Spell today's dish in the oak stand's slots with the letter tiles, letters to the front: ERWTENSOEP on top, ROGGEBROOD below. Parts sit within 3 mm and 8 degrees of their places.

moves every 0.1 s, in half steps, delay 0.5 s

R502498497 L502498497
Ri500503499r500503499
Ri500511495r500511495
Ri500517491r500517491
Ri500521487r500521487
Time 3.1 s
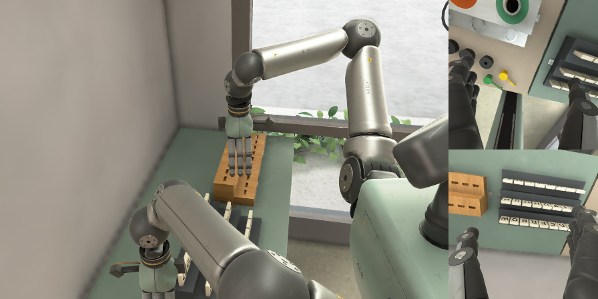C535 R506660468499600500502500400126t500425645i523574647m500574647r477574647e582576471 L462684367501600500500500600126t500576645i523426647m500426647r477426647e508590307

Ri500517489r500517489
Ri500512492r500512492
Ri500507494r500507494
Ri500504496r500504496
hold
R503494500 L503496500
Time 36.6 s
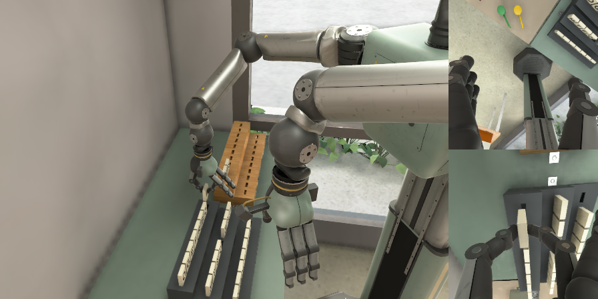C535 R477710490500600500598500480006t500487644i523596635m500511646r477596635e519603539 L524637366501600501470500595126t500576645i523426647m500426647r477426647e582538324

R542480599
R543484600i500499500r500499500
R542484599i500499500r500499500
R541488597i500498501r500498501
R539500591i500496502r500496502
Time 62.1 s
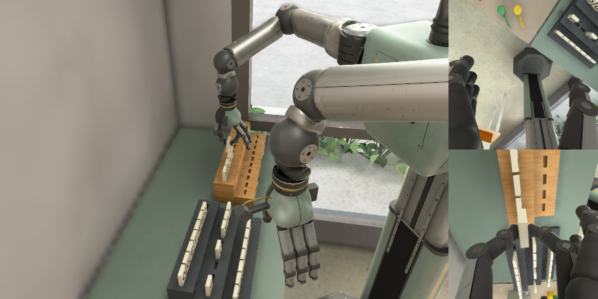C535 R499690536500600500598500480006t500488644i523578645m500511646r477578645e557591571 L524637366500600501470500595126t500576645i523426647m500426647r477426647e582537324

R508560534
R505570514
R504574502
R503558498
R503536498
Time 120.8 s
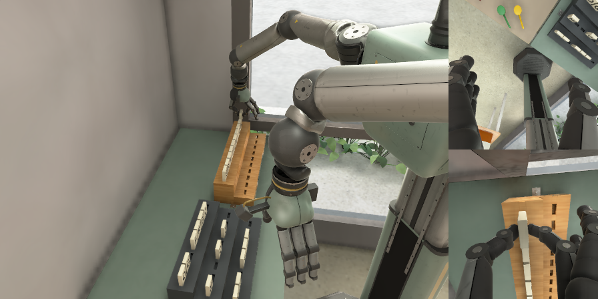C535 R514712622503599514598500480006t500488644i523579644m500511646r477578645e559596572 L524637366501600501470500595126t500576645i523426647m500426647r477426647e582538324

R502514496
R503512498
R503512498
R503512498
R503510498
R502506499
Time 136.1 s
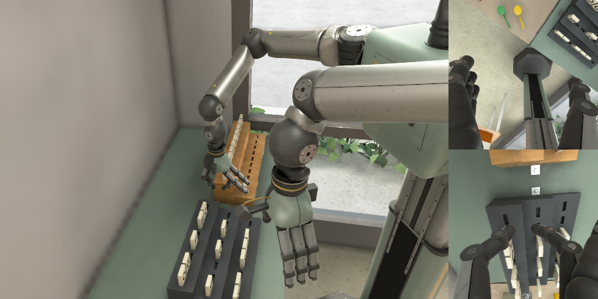C535 R487712491501600500598499480021t500480645i523601631m500519646r477601631e525603546 L524637366501600501470500595126t500576645i523426647m500426647r477426647e582538324

Re496496491
hold
hold
R502510499
R502522499t500501500i500502498m500499500r500502498
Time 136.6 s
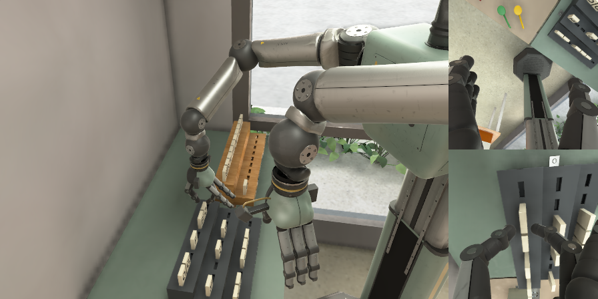C535 R475714479501600500598499480021t500480645i523601631m500519646r477601631e515606530 L524637365501600501470500595126t500576645i523426647m500426647r477426647e582538324

R504526499t500504500m500496500
R503526500
R503518500t500504500i500502498m500496500
R504510499t500504500m500496500
R502504499t500504500m500496500
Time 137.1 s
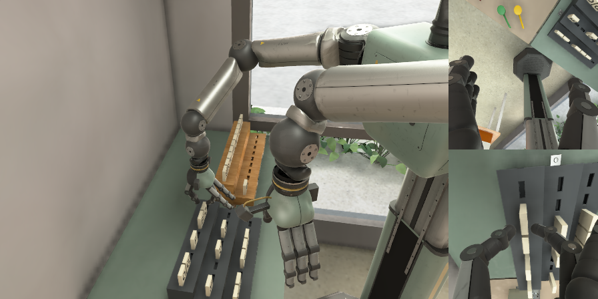C535 R475717479500600500598500480021t500480645i523601631m500519646r477601631e514606529 L524637366500600501470500595126t500576645i523426647m500426647r477426647e582537324

Rt500504500m500496500
Rt500499500m500499500
R504496499t500505498i500501499m500491496r500501499
R503486500t500510496i500498502m500483492r500498502
R502470499t500514493i500495504m500479489r500495504
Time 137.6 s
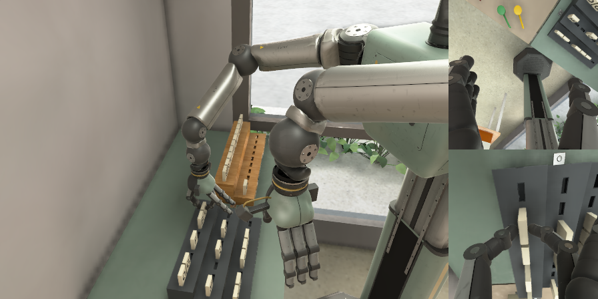C535 R475722479500600500598500480011t500485645i523600632m500514646r477600632e514610527 L524637366500600501470500595126t500576645i523426647m500426647r477426647e582537324

R502444499i500493505m500480491r500493505
R503424500t500514494i500493505m500480491r500493505
R505414504i500493505r500493505
R509416508t500513495i500493504m500479490r500493504
R520430523i500494504r500494504
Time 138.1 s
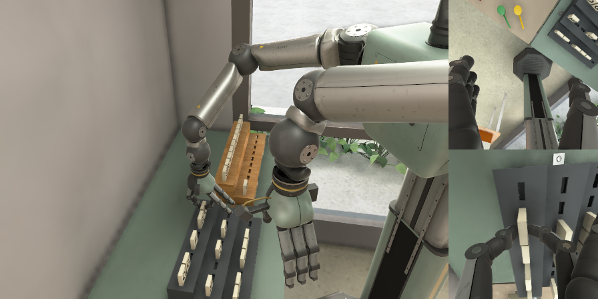C535 R475720479500600500598500480007t500486644i523598633m500511646r477598633e514609528 L524637366501600501470500595126t500576645i523426647m500426647r477426647e582537324

R536452541
R551472561i500495502r500495502
R562488576i500498501r500498501e553488570
R569502581i500498501r500498501e561492571
R567508579i500496502r500497501e566494568
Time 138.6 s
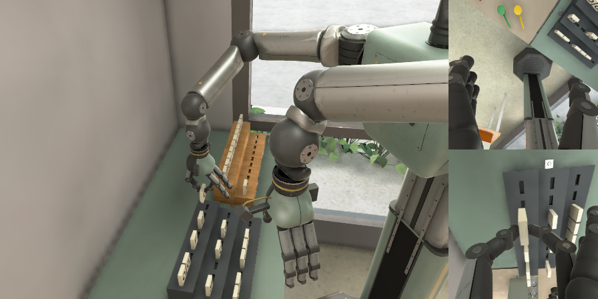C535 R476700481500600500598500480006t500488644i523588641m500511646r477587641e516600534 L524637366501600501470500595126t500576645i523426647m500426647r477426647e582537324

R569510581i500497501r500497501e571496564
R567508579e575494559
R569510581i500498501r500497501e579492555
R568514577499500498500
R563526573
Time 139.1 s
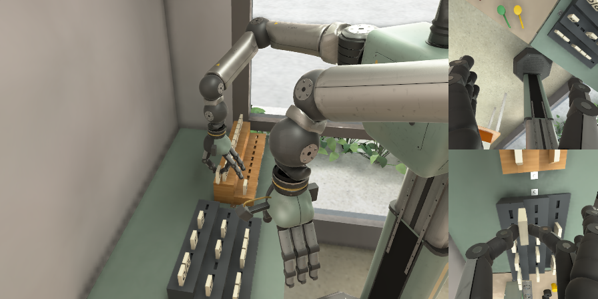C535 R491696500500600500598500480006t500488644i523583643m500511646r477583643e529596552 L524637366501600501470500595126t500576645i523426647m500426647r477426647e582537324

R557540565
R541556544
R525570526
R510576510
R504574502
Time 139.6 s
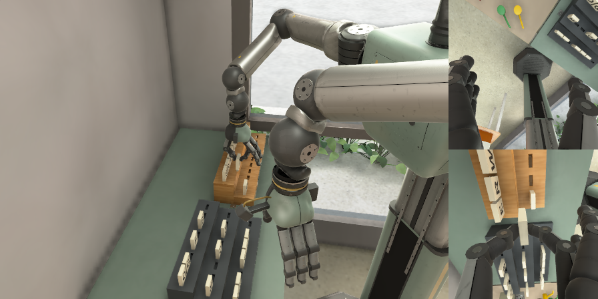C535 R509700522500600500598500480006t500488644i523579645m500511646r477578645e551594568 L524637366501600501470500595126t500576645i523426647m500426647r477426647e582537324

R502556499
R504536499
R504514499
R504502499
hold
